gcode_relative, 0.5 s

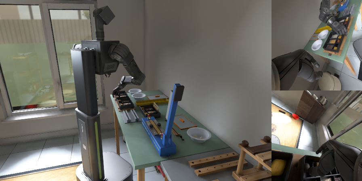R 318 165 40, 0 0 -100, -49 87 0, 30, tips 12 10 104, 13 68 105, 5 37 62, -9 34 55, -18 33 50. L 424 442 188, -1 0 -100, -50 86 0, 5, tips 12 -26 104, 13 -52 106, 5 -36 63, -9 -34 55, -18 -33 50. Base. Camera -680 -1140 652, 66 68 -32, 71 -70 -2

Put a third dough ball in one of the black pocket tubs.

T1 G91 G1 X12.5 Y-1.7 Z29.2 A0.0 B0.0 C0.0 S29.9
